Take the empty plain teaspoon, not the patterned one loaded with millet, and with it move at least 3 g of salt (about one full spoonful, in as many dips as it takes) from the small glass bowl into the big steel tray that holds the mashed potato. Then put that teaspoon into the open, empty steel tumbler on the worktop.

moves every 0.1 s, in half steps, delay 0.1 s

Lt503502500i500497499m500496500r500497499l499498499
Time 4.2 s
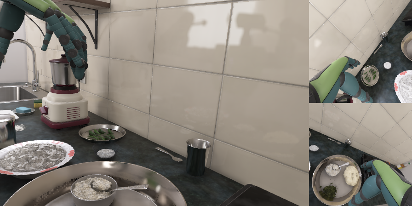C514 R452514339500600500593500535096t515488623i521606624m504606625r487607622l472604602e424500251 L424508446500600500406500465096t515512623i521394624m504394625r487393622l472396602e339503480

Lt514513495i501493497m500486496r499488495l497496497
Lt514518491i501493497m500486496l497496497
Lt514516491i501493497m500489497r499492497l498496497
Lt512509493i501494497m500494499
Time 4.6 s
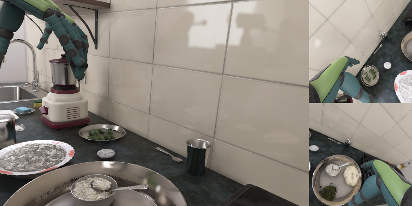C514 R452514339500600500593500536096t515488623i521606624m504606625r487607622l472604602e424500251 L424508446500600500406500465096t529526617i522389622m504380622r487382617l470394601e339503480

Lt510504496i501494497m500495499
Lt511501497i501494497m500496499l499496497
Lt511501497
Lt513500496i500495497
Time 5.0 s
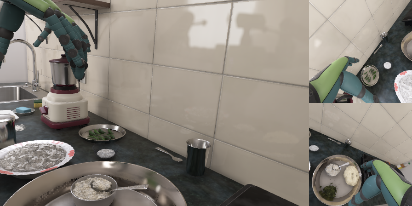C514 R452514339500600500593500536096t515488623i521606624m504606625r487607622l472604602e424500251 L424508446500600500406500465096t543532611i523382619m504374621r486380617l469393600e339503480

Lt512501495l499496497
Lt512501494
Lt512499494l499496497
Lt512499495l499496497
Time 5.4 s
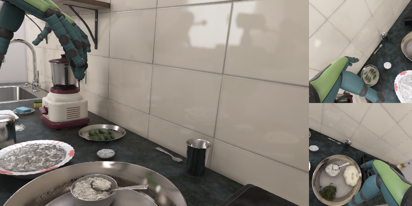C514 R452514339500600500593500535096t515488623i521606624m504606625r487607622l472604602e424500251 L424508446500600500406500465096t559532606i523381618m504373621r486380617l469391599e339503480

hold
L508508497t507501495l498496497
L522520493500498497500t511503490l499497497
L541538485501498496500t511502490
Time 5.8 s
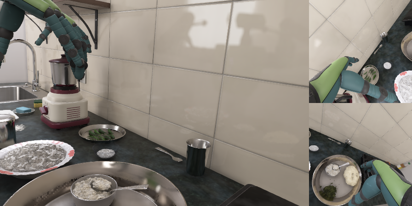C514 R452514339500600500593500535096t515488623i521606624m504606625r487607622l472604602e424500251 L425509446501600500406501465096t572527602i523381618m504373621r486380617l467387596e340503480

L559554480501496493500t511499491
L572564474502496491500t511498491l499497497
L576568473503496490500t510497492
L579570472502494488500t509497492
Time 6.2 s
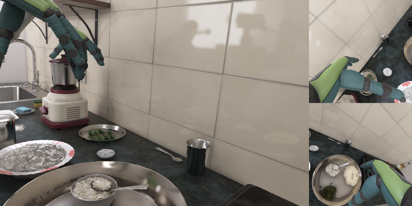C514 R452514339500600500593500535096t515488623i521606624m504606625r487607622l472604602e424500251 L439521441506600501408506462096t587526589i523381618m504373621r486380617l468388597e347507477

L581572472502494488500t509497490
L581572472502494488500t508497491e549528471
L581572472502496488500t506498494
L580572474503496490500t504498496
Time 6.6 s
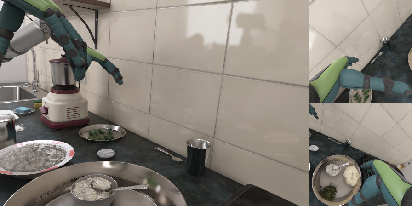C514 R452514339500600500593500535096t515488623i521606624m504606625r487607622l472604602e424500251 L457536435514599503410514458096t599522578i523381618m504373621r486380617l468387596e358514471

L579572472503494490500t505498494
L579570472502494488500t506498491
L580568474502496488500t506497491
L579570478501496490500t507496489e545530447
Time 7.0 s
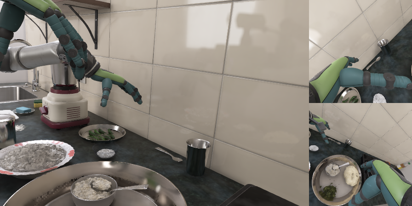C514 R452514339500600500593500535096t515488623i521606624m504606625r487607622l472604602e424500251 L475552429520598505413520455096t606518571i523381618m504373621r486380617l468387596e369522461

L578574482501494490500t506496490e544530443
L572572493503496490500t506496490e537532445
L564574502504498493500t506495488e533532446
L558574512502498491500t505496486e527530447
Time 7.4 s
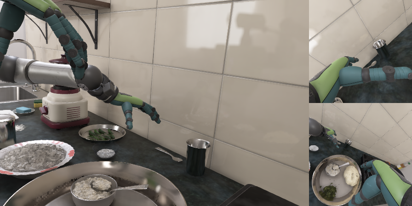C514 R452514339500600500593500535096t515488623i521606624m504606625r487607622l472604602e424500251 L491568426526596507415526454096t614508560i523381618m504373621r486380617l468387596e378529449

L553572518t504498484
L542558522502498494500t503498486
L528546519t503497490l499499499
L517528514t502496491
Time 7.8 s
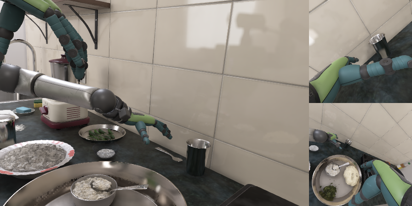C514 R452514339500600500593500535096t515488623i521606624m504606625r487607622l472604602e424500251 L502582430529595509417530453096t620503541i523381618m504373621r486380617l467385595e384535438

Lt501498491
Lt500502492
hold
L502500501
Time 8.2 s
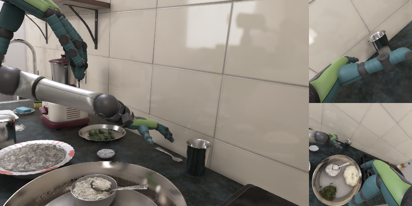C514 R452514339500600500593500536096t515488623i521606624m504606625r487607622l472604602e424500251 L503584431530595509417531453096t622499532i523381618m504373621r486380617l467386595e385536434

L505510504503500500500
L510526506504500501500
L515538507504498501500
L516542509506498502500
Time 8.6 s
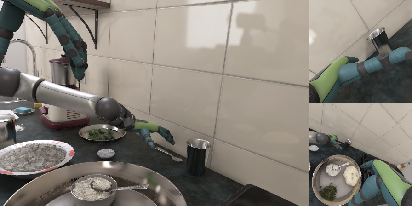C514 R452514339500600500593500535096t515488623i521606624m504606625r487607622l472604602e424500251 L505588432529595511417531453096t622499532i523380618m504373621r486380617l467386595e386537432

L512538508504498501500
L507534504
L503522503
L502510501
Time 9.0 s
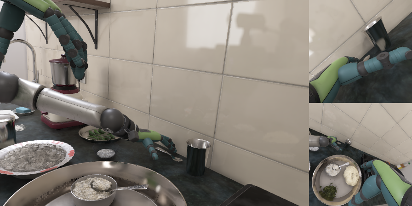C514 R452514339500600500593500535096t515488623i521606624m504606625r487607622l472604602e424500251 L507596433528595513418531453096t622499532i523380618m504373621r486380617l467386595e389539421

hold
hold
hold
L498502499502500501500
L497506497
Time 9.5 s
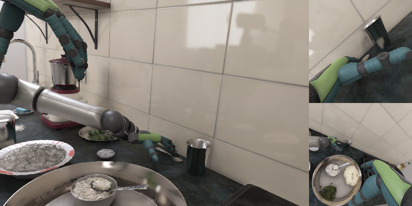C514 R452514339500600500593500536096t515488623i521606624m504606625r487607622l472604602e424500251 L507597434529595513418532453096t622499532i523380618m504373621r486380617l467386595e389539419

L497508497
L498508499
L498508499
L498510499
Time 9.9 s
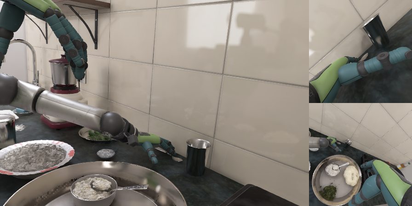C514 R452514339500600500593500535096t515488623i521606624m504606625r487607622l472604602e424500251 L506598433528595514417531453096t622499532i523380618m504373621r486380617l467386595e389540419

L500510500
L500500500i501495497m500501501
Li501495496m501502501
Lm501503502
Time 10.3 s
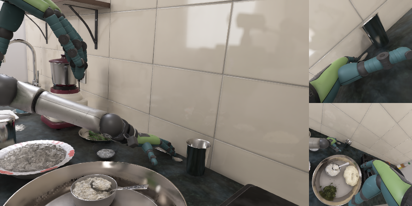C514 R452514339500600500593500535096t515488623i521606624m504606625r487607622l472604602e424500251 L506599433529595514418532453096t622499532i523377616m504373620r486380617l467386595e389540418

Li500501500m501503501
Lm500504501
hold
L497500497499500502500i500495497
